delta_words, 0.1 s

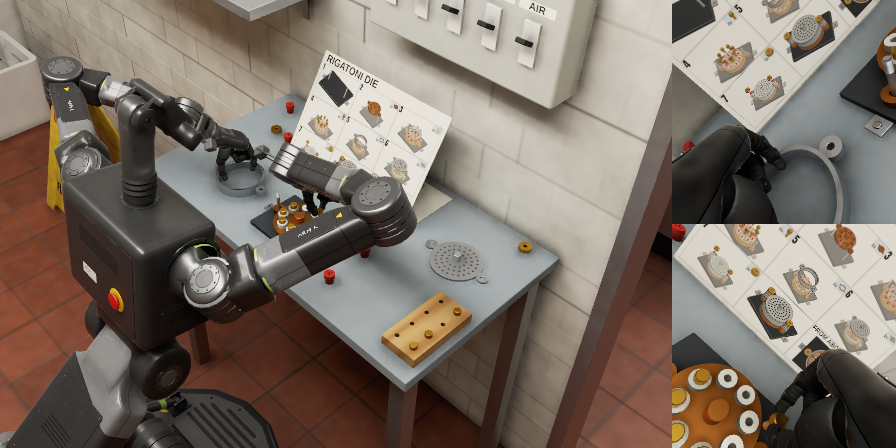R -39 1152 1334, 0 100 0, 63 0 78, 4, tips 15 32 124, 16 58 125, 6 45 63, -10 43 57, -22 42 51. L -246 1199 1530, 3 100 1, -88 3 -47, 40, tips 15 -9 125, 16 -84 126, 7 -44 74, -10 -40 66, -21 -39 59. Base. Camera 1245, 0 67 74, 100 0 0

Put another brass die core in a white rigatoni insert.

R left 9 down 9 away 10 tipaway 0 close 4t501507498i501494498m500500500r500500500l500500500 L right 0 open 1t500501500i500500500m500500500r500500500l500499499 B500500500
